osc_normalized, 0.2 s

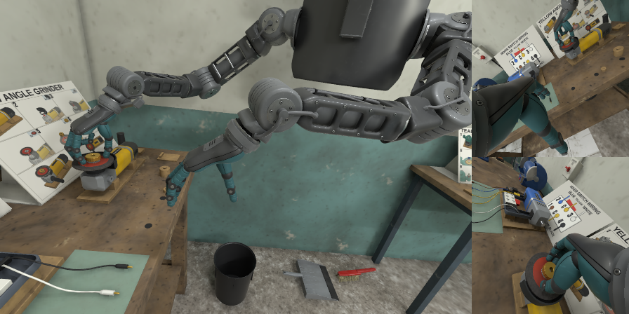R 551 -549 131, 2 -3 -100, 95 -32 3, 43, tips 15 18 124, 24 76 126, 6 75 126, -10 40 66. L 577 -175 164, 0 0 -100, -46 89 0, 96, tips 15 12 123, 21 -106 124, 4 -106 125, -13 -107 122. Base. Camera 890 15 427, -83 -35 -43, -43 90 10

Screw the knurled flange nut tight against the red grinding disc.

[-0.005, -0.002, 0.001, 0.002, 0.003, 0.490, 0.12, 0.000, 0.000, 0.000, 0.000, 0.000, 0.000, 0.000, 0.000, 0.000, 0.000, 0.000, 0.000, 0.000, 0.000, 0.000, 0.000, 0.000, 0.000, -1.00, 0.000, 0.000, 0.000, 0.000, 0.000, 0.000, 0.000, 0.000, 0.000, 0.000, 0.000, 0.000, 0.000, 0.000, 0.000]
